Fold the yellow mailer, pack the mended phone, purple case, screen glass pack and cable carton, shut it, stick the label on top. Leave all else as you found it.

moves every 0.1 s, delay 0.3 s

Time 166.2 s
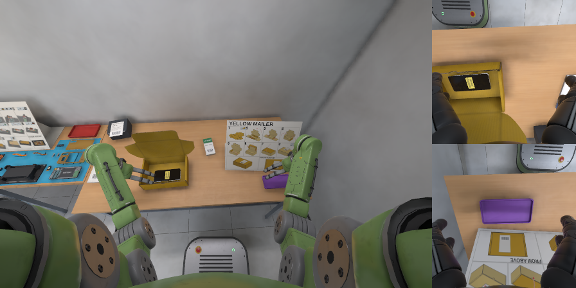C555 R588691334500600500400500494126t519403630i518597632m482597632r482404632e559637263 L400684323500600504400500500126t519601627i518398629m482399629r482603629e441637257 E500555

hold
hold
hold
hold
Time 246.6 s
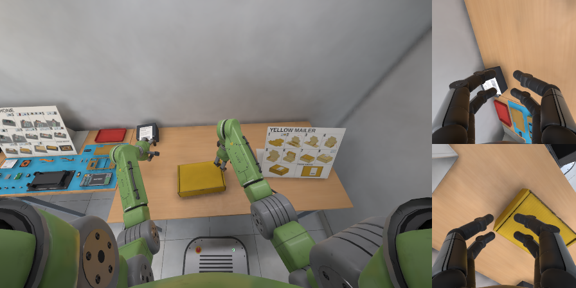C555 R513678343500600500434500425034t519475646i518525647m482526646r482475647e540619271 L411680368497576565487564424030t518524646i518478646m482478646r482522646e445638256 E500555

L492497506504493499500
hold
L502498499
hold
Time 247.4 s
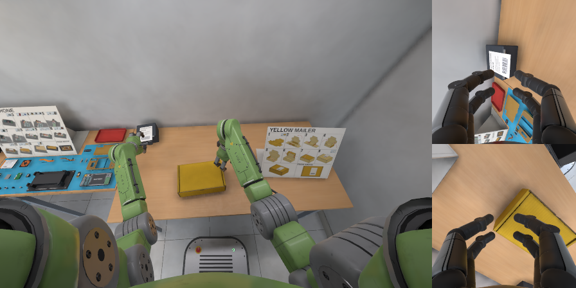C555 R513678343500600500434500425034t519475646i518525647m482525646r482475647e540619271 L397679377483567572515575435034t518525647i518475646m482476646r482525647e442638262 E500555

hold
hold
L499511508
L497524517
L496530522
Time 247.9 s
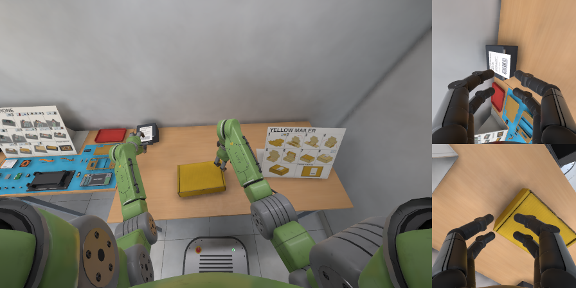C555 R513678343500600500434500425034t519475646i518525647m482525646r482475647e540619271 L398679377483567572515575435034t518525647i518475646m482476646r482525647e442638261 E500555

L496530521
L496524518
L497517515
L498509513
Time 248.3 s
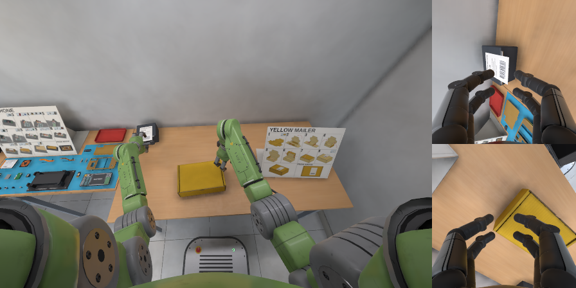C555 R513678344500600500434500425034t519475646i518525647m482525646r482475647e540619271 L396687383483567572515574435034t518525647i518475646m482476646r482525647e440638268 E500555

L498505511
L498502510
L498501510
hold
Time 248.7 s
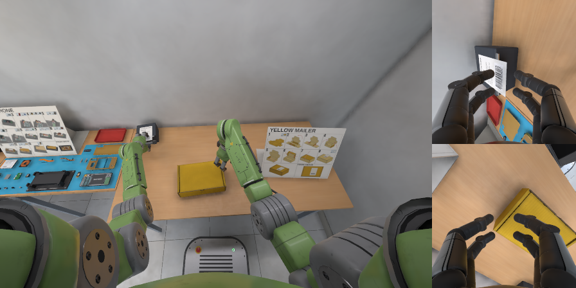C556 R513678343500600500434500425034t519475646i518525647m482525646r482475647e540619270 L395696390483567572515575435034t518525647i518475646m482476646r482525647e437636275 E500555

L500499502
L501498499
Lt500497500i500502500m500502500r500497500
Lt500494500i500504500m500505500r500495500
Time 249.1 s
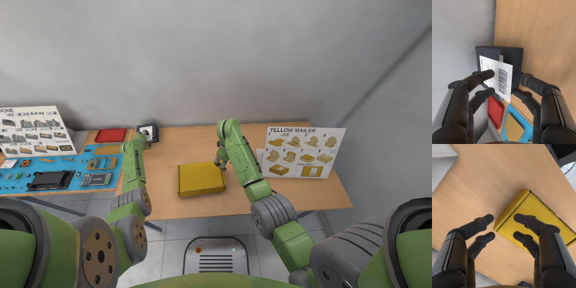C556 R513678343500600500434500425034t519475646i518525647m482525646r482475647e540619271 L394697394483567572515575435034t518525647i518475646m482476646r482525647e435633280 E500555

Li500504500r500495500
Lt500494500i500504500m500505500r500495500
Lt500494500i500504500m500505500r500495500
Lt500494500i500504500m500505500r500495500
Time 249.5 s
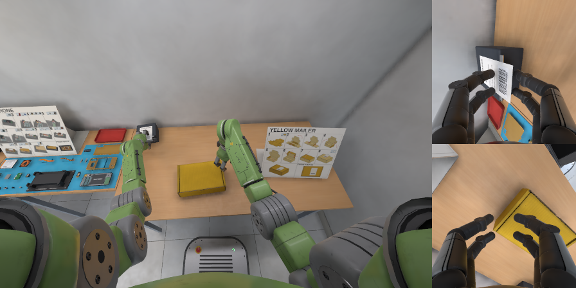C555 R513678343500600500434500425034t519475646i518525647m482525646r482475647e540619271 L394697394483567572515574435030t518522647i518477646m482477646r482523647e435633280 E500555

Lt500494500i500504500m500505500r500495500
Lt500494500i500504500m500505500r500495500
Lt500495500i500504500m500505500r500495500
Lt500494500i500504500m500505500r500495500
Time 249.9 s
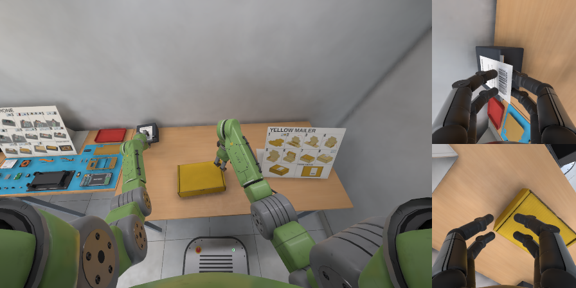C556 R513678343500600500434500425034t519475646i518525647m482525646r482475647e540619271 L394697394483567572515574435017t518515647i518482646m482483646r482517647e435633280 E500555

Lt500495500i500504500m500505500r500495500
Lt500496500i500504500m500505500r500495500
Li500504500m500501500r500495500
Lt500498499i500502499m500503499r500498499
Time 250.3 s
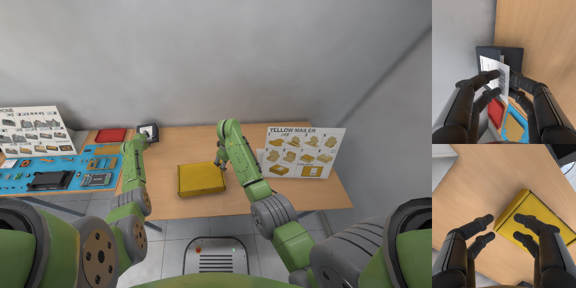C555 R513678343500600500434500425034t519475646i518525647m482525646r482475647e540619271 L394697394483567572515575435006t518508647i518486646m482489647r482511647e435633280 E500555

Lt500494497i500506497m500508496r500494497
Lt500491495i500511495m500513494r500490494
Lt500491495i500512494m500515493r500489494
Li500512495r500490495
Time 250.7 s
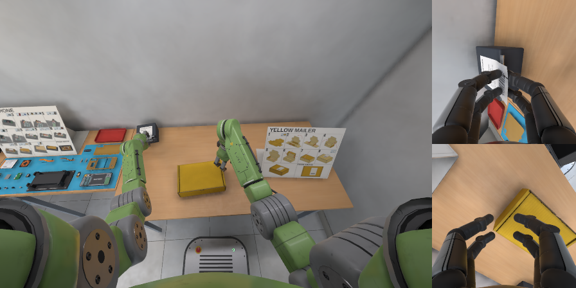C555 R513678343500600500434500425034t519475646i518525647m482525646r482475647e540619271 L394696394482567573515575435001t518505647i518489647m482490647r482507647e435634280 E500555

Lt500492496m500514494r500491496
hold
hold
hold
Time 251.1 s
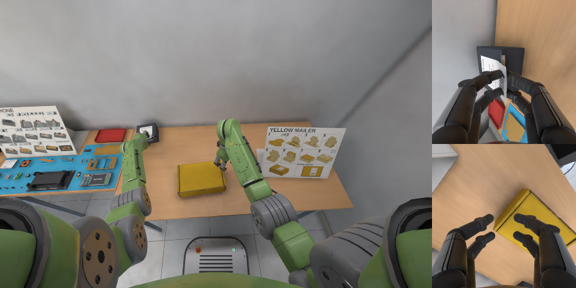C556 R513678343500600500434500425034t519475646i518525647m482525646r482475647e540619271 L394696394482566573515575435000t518503646i518490645m482491646r482505645e435633280 E500555

Lr500492496
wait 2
L502496495
L502490492
L503483489
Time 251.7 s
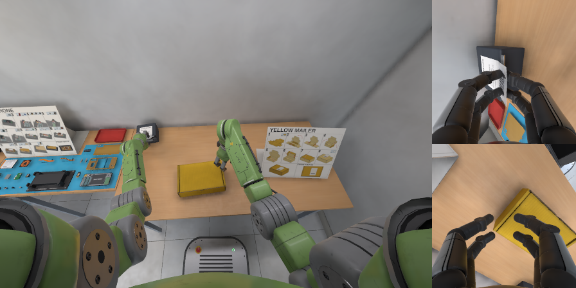C555 R513678343500600500434500425034t519475646i518525647m482525646r482475647e540619271 L394696394482566573515575435000t518503646i518490645m482491646r482505645e435633280 E500555

L503477489
L503472489
L504468488
L508465485
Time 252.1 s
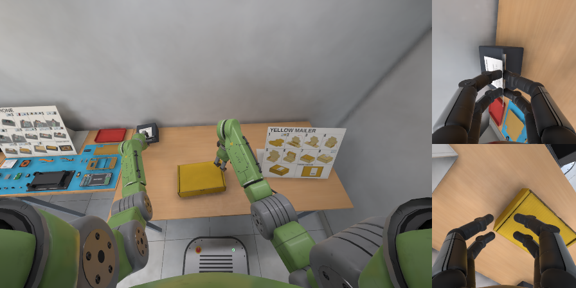C556 R513678343500600500434500425034t519475646i518525647m482525646r482475647e540619270 L394692391483567572515574435000t518502645i518491645m482493646r482505645e436635277 E500555

L513465482
L524472478500501500500
L535482476
L544491474499501500500
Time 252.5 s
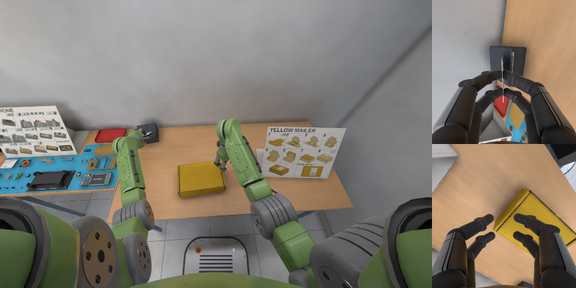C556 R513678343500600500434500425034t519475646i518525647m482525646r482475647e540619271 L397679385482567572515574435000t518502645i518491645m482493646r482505645e439636270 E500555

L548494473499502499500
L550496473499502499500
L550497473499502500500
L550497473499502500500
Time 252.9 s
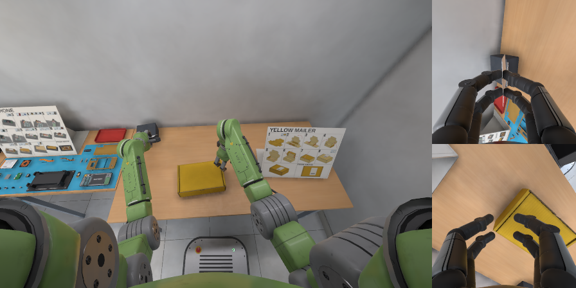C555 R513678343500600500434500425034t519475646i518525647m482525646r482475647e540619271 L411673376483567572515574434000t518502645i518491645m482493646r482505645e446638259 E500555

L550496473
L550497473500502499500
L550497473499502499500
L550497472499502500500
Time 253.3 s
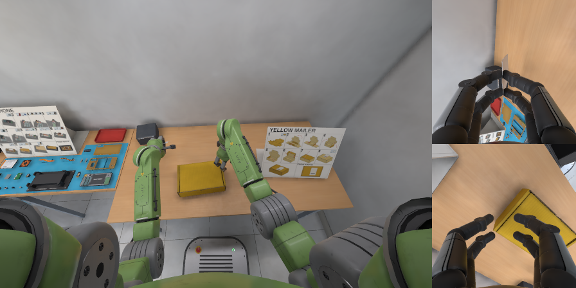C555 R513678343500600500434500425034t519475646i518525647m482525646r482475647e540619271 L431671365485568571513573433000t518502645i518491645m482493646r482505645e451638246 E500555

L550497473499502500500
L550497473
L550497473499502499500
L550497472499502499500t500494498i500511495m500513494r500492498
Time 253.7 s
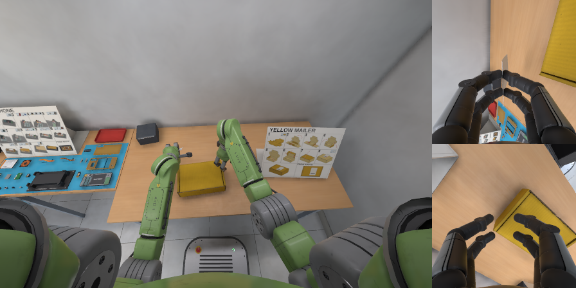C555 R512678344500600500434500425034t519475646i518525647m482525646r482475647e540619271 L451670354486569571512572432000t518502645i518491645m482493646r482505645e451637234 E500555

L548498472499502499500
L539502471
L528507473
L515507482499501500500
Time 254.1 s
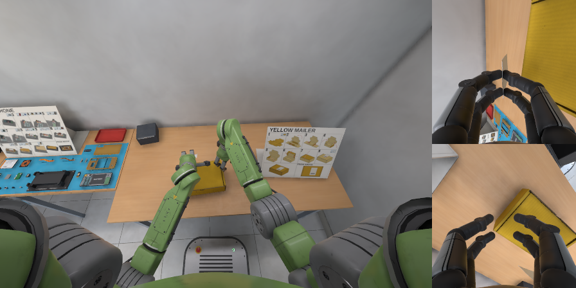C555 R513678344500600500434500425034t519475646i518525647m482525646r482475647e540619271 L471669343488570570511571431000t518503646i518491645m482494646r482505645e447636230 E500555

hold
L502500498
hold
hold
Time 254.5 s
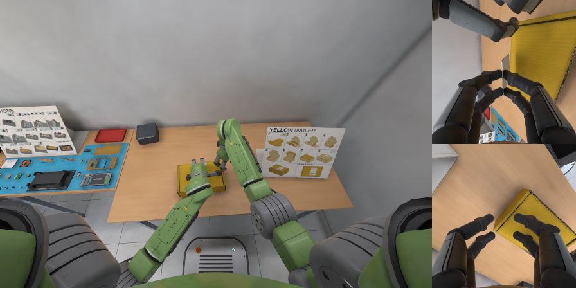C555 R512678344500600500434500425034t519475646i518525647m482525646r482475647e540619271 L481671334489570570510571430000t518503646i518491645m482493646r482505646e442635229 E500555

R497501501 L501507498
R493503503 L500514497
R491504504 L500519497
R490503504 L500520496
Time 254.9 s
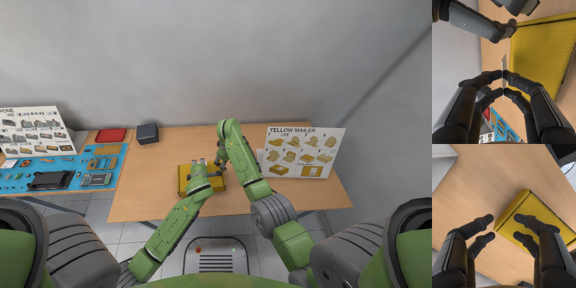C555 R512678344500600500434500425034t519475646i518525647m482525646r482475647e540619271 L481671334489571570510571430000t518503646i518491645m482493646r482505646e442635229 E500555

R488504502500499500500 L501520492
R483505501 L502521487
R472507498 L502521486
R461510495 L502521486
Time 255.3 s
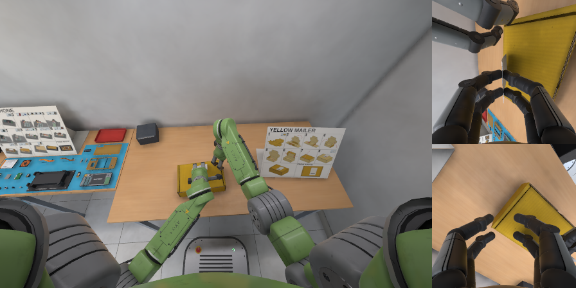C555 R509679346500600500434500425034t519475646i518525647m482525646r482475647e538619274 L481679333489571570510571430000t518503646i518491645m482493646r482505646e441636228 E500555

R454513492 L502517489
R453515492 L501514492
R458521491 L501508496
R468526491i500505501 L502502499
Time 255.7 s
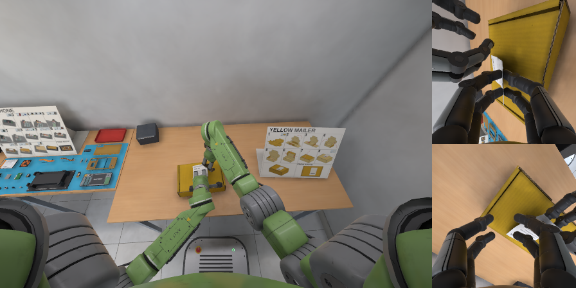C555 R496683345500600500434500425034t519475646i518525647m482525646r482475647e533619277 L482688328489571570510571430000t518503646i518491645m482493646r482505646e438637227 E500555

R484522494
R495517495 Lt500493496m500510494r500490495
R501515496i500505500
R503515497i500506501
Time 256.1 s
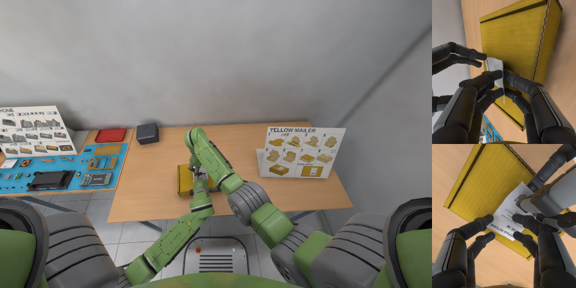C555 R481692343501600500434500425030t519475646i518521646m482525646r482475647e525621280 L482691326489571570510571430000t518503646i518491645m482495646r482507647e438637226 E500555

Ri500507502
R503513496i500507503r500499501
Ri500508503 Lt500490495i500508496m500508495r500490496
Ri500508504
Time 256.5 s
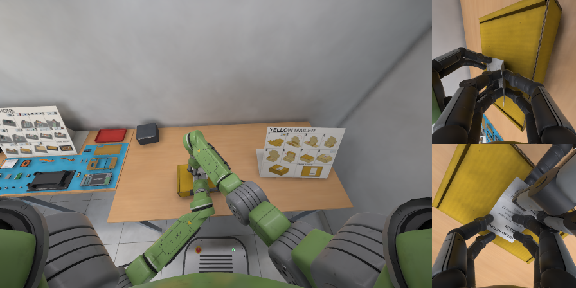C555 R479695343500600500434500425031t519475646i518522644m482525646r482476646e523621281 L482692327489571570510571430000t518505647i518492645m482496645r482507646e437637227 E500555

Ri500509504
Ri500510504r500498501
Ri500511505r500498502 L500500500500500500500
hold
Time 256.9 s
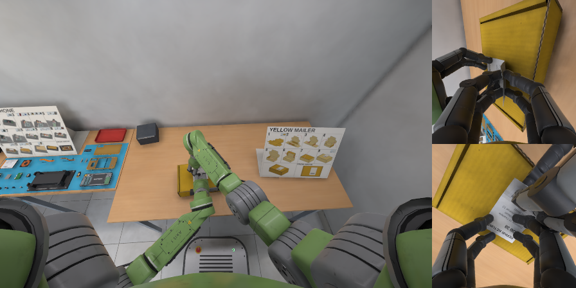C555 R479695343500600500434499425031t519475646i518522644m482525646r482476646e523621281 L482691327489571570510571430000t518505647i518492645m482496645r482507646e438637227 E500555

Ri500512505r500497502
hold
Ri500513504 Lt500491496i500506497m500507496
Ri500514504r500496502 Lt500496499i500503499m500503499r500496499
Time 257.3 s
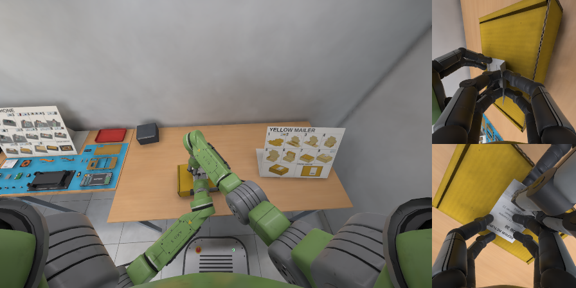C555 R479695343500600500434500425031t519475646i518522645m482525646r482476646e523621281 L482692327488571570510571430000t518505647i518492645m482495645r482507646e438637227 E500555

Ri500515505 Lt500501500i500499500m500499500r500501500
Lt500501500r500501500
Ri500516504r500495502 Lt500501499i500498500m500497500r500501499
Ri500516504m500501500 Lt500501499i500497500m500495500r500501499
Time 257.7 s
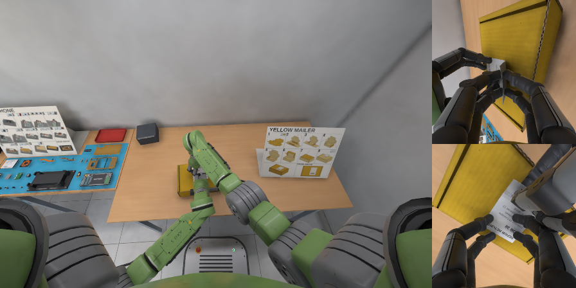C555 R479695343500600500434500425031t519475646i518522646m482525646r482477646e523621281 L482692327488571570510571430000t518506648i518492645m482495646r482508647e438637227 E500555

Ri500516504r500494503 Lt500503499i500495500m500492501r500503499
Ri500517504 Lt500505498i500495501m500489502r500503499
Ri500517503r500493503 Li500497501m500487503
Lt500502498i500500501m500485504
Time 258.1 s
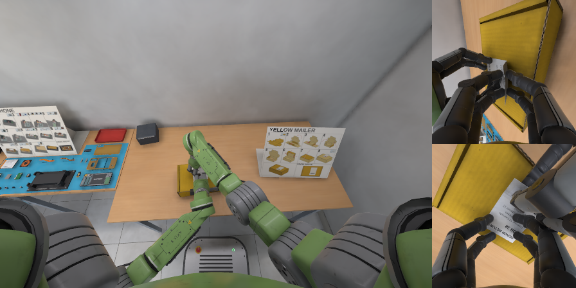C555 R479695343500600500434500425032t519475646i518523647m482525646r482477646e523622281 L482692327489571570510571430004t518510648i518490645m482496644r482512647e438637227 E500555

Rr500492502 Lm500484504
Ri500516502 Lt500500499i500499500m500491503
Rr500491502 Lt500496499i500504499m500500501r500495498
Lt500492497i500508496m500506498r500489496
